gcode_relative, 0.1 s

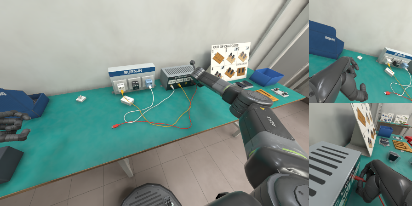R 680 -563 31, 49 1 -87, 2 -100 0, 0, tips 17 35 106, 19 56 108, 6 45 62, -10 44 56, -22 41 51. L 440 288 190, 27 -74 -61, -94 -34 0, 29, tips 16 -17 107, 16 -77 108, 7 -44 74, -10 -40 66, -21 -40 60. Base. Head -19 39. Camera 134 -28 501, 66 -25 -71, -32 -95 4

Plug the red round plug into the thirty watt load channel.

T1 G91 G1 X1.2 Y0.9 Z0.2
T1 M100 (thumb) -3.0 -9.0 5.0
T1 M100 (index) -2.0 9.0 6.0
